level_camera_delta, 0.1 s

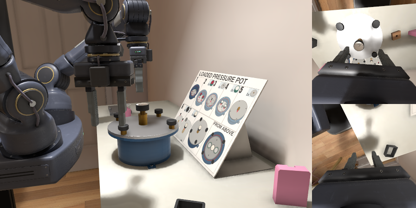R -104 134 471, 0 100 0, 100 0 -8, 47. L -57 101 739, 0 100 0, -11 0 99, 90. Base. Camera 327, -1 21 98, 100 3 0

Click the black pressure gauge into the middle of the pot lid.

R500500500500500500500 L481474544500500500502 B500500500
